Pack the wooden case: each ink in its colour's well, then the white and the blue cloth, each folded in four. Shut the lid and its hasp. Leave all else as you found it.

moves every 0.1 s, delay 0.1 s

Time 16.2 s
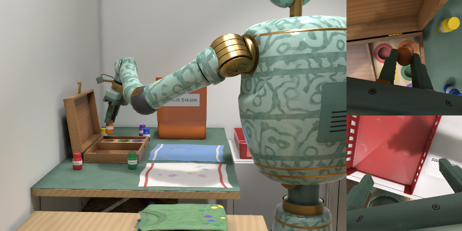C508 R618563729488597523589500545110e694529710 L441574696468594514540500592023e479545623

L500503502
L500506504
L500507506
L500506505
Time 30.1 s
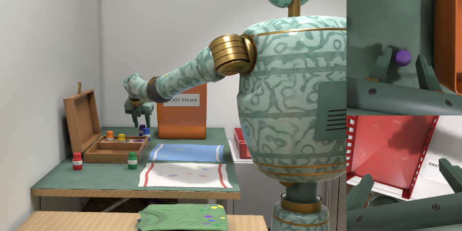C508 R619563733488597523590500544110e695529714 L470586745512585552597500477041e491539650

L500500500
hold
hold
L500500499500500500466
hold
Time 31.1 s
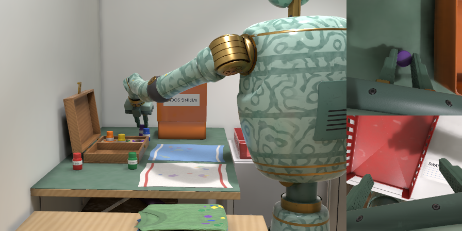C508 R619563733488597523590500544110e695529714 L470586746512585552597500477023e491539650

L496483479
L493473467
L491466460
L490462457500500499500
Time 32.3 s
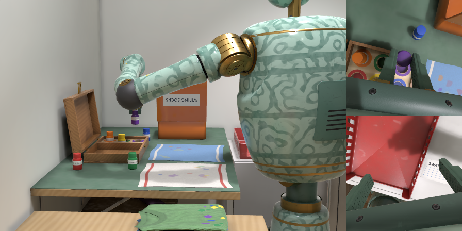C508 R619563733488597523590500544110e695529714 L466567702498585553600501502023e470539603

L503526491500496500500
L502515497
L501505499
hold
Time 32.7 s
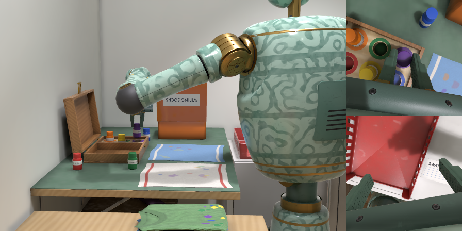C508 R619563733488597523590500544110e695529714 L467577697493585553599500512023e471541596

hold
L502500501
L504502503
L503508502
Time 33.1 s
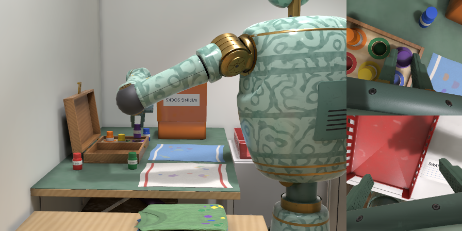C508 R619563733488597523590500544110e695529714 L468577697493585553599500512023e471541597

L501514500
L500516499
L500514499
L501508499
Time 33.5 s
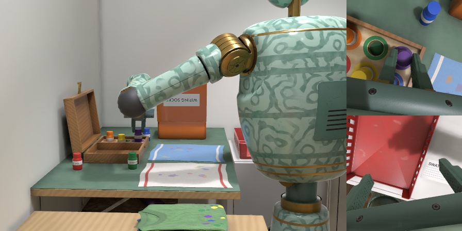C508 R619563733488597523590500544110e695529714 L468583698494585553599500512023e472543597

hold
hold
L501500500500500499513
hold
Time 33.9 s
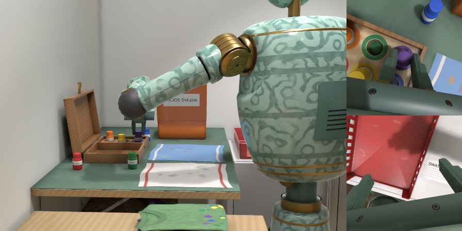C508 R619563733488597523590500544110e695529714 L468584698493585553599501512028e472544597

L500499500
hold
hold
L500497499
L500493499
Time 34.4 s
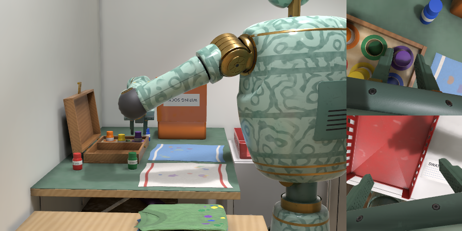C508 R619563733488597523590500544110e695529714 L468584698494585553599500512036e472544597

L500487500
L501481502500500500506
L504479513500503500500
L507482525500507500506
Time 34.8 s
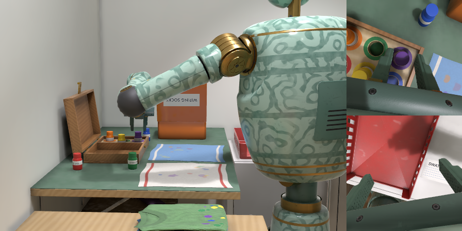C508 R619563733489597523590500544110e695529714 L469579698494585553599500512043e471542597

L510491535500509500500
L512499539500510500504
L511502532500509500500
L507502522500506501500
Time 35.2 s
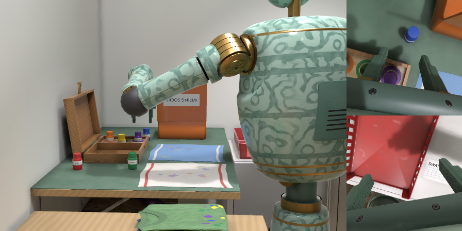C508 R619563733489597523590500544110e695529714 L472575711501585553600500500053e473544611

L503501510500503501500
L501500503
hold
hold
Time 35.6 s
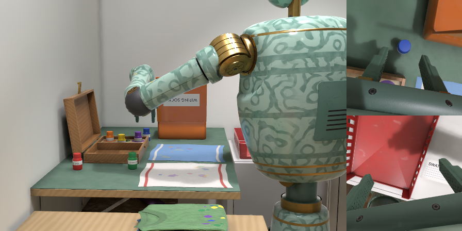C508 R619563733488597523590500544110e695529714 L474576717503585553600500494053e475545618

L501505503500500500497
L501512507500500500492
L501518510
L501519511500500500497
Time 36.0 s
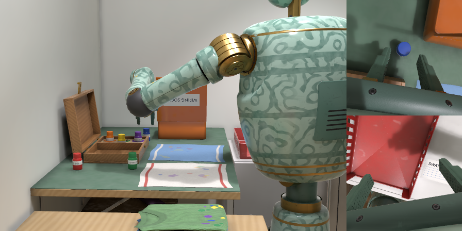C508 R619563733488597523590500544110e695529714 L475579720503585553600500494045e476546619

L502517510
L502513508
L501507504
hold
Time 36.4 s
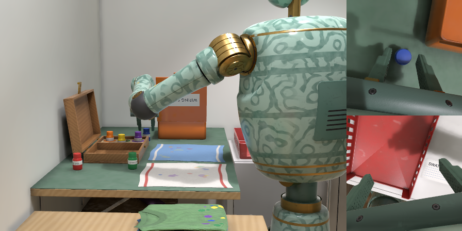C508 R619563733489597523590500544110e695529714 L475586724504585553600500494042e479549623

hold
L500499500500500500493
L500500500
hold
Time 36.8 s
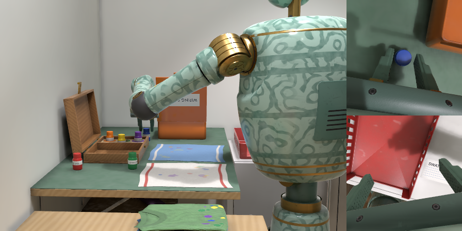C508 R619563733488597523590500544110e695529714 L475586724503585553600500494035e480549623

L500500500501500500465
L500500500
hold
hold
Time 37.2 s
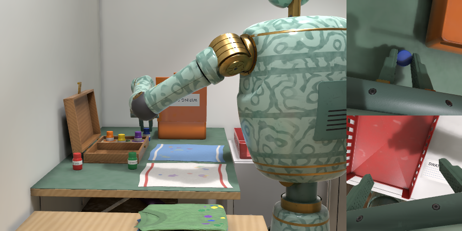C508 R619563733488597523590500544110e695529714 L475586724504584553600500494023e480550623

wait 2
L500490500
L500478499
L499465495500499500500
L498459489500498500500
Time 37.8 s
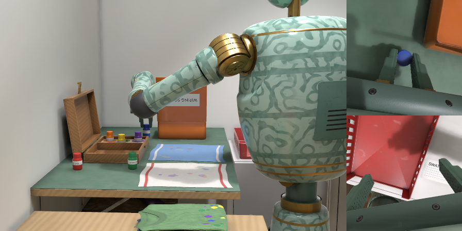C508 R619563733489597523590500544110e695529714 L475582724503584553600500494023e479548623

L495464475500496500500
L493474461500495500500
L491488452500495499500
L490495449500494499500
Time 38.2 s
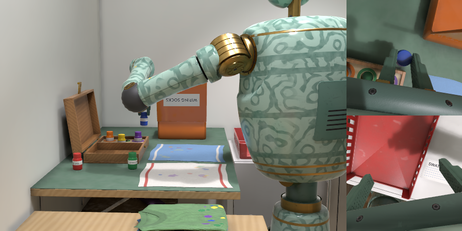C508 R619563733488597523590500544110e695529714 L473568714500584554600501499023e473542615

L491499449500494499500
L491501450500494500500
L492509456500495500500
L494518465500496500500
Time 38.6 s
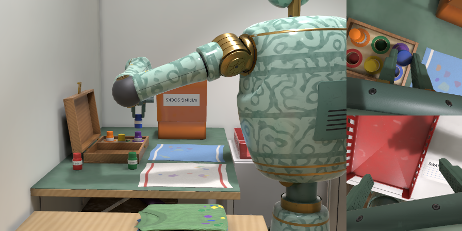C508 R619563733488597523590500544110e695529714 L469567693496584554600500507023e468535592

L496522479
L498521491499499500500
L500514497
hold
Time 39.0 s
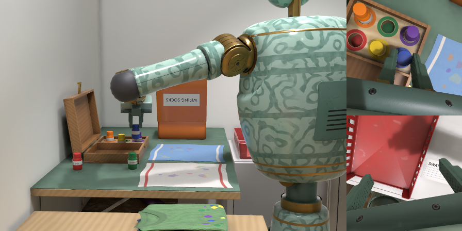C508 R619563733488597523590500544110e695529714 L467575684494584553599500511023e469530582

L500500499
hold
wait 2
L501501501
L502503502
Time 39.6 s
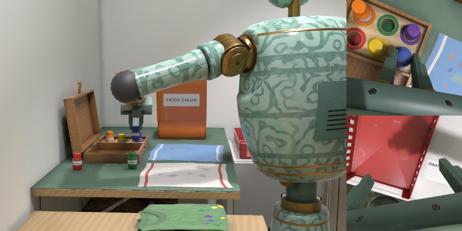C508 R619563733488597523590500544110e695529714 L467577683494585553599500512023e469530582

L501509502
L501514501e503511500
L501516500
L500514499
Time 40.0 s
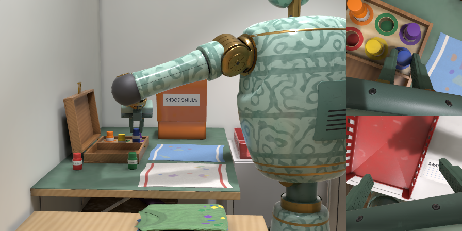C508 R619563733488597523590500544110e695529714 L468581684494585553599500512023e470533582

L500508499
hold
hold
hold
L501499500500500500513
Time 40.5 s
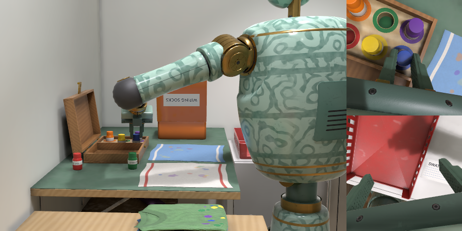C508 R619563733488597523590500544110e695529714 L468585684494585553599500512023e470535582

hold
L500499500
hold
L500498500
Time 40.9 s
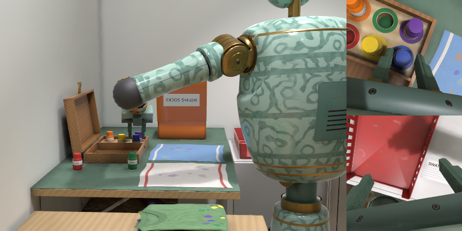C508 R619563733488597523590500544110e695529714 L468584684494585553599500512036e470535582

L500496500
L500491499
L500484499
L500476500501500500508
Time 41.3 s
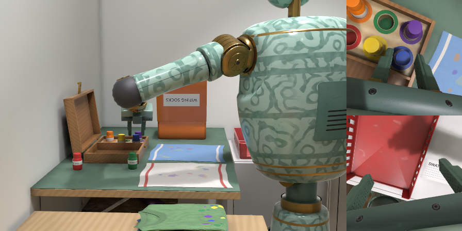C508 R619563733489597523590500544110e695529714 L468582684494585553599500512036e470534582

L500467501
L500466500500500500511
L501473500
L500483500
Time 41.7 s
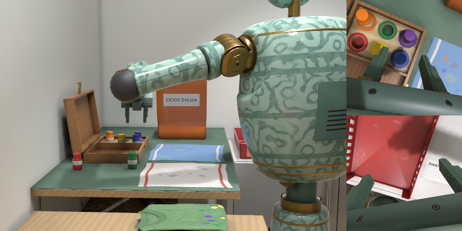C508 R619563733488597523590500544110e695529714 L468569684494584553599500512052e468529582

hold
L500498500
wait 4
L500500500
hold
hold
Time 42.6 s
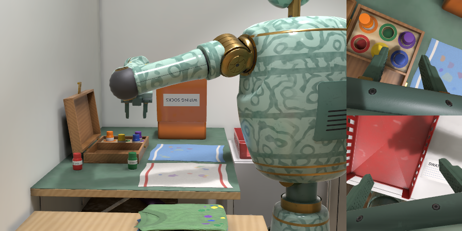C508 R619563733488597523590500544110e695529714 L468566684494584553599500511052e468528583

B500500501
B499499509
B498497525
B496494542
B495492556
